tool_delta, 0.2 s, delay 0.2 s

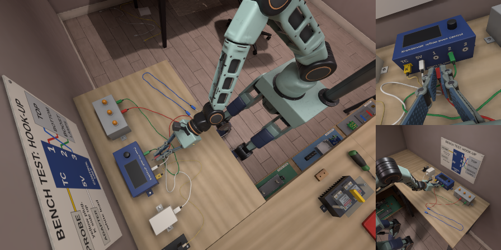R -65 690 142, -69 58 -42, -51 1 86, 10. Camera 744, 7 93 37, 100 -7 0

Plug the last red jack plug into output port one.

R512501508500502499490
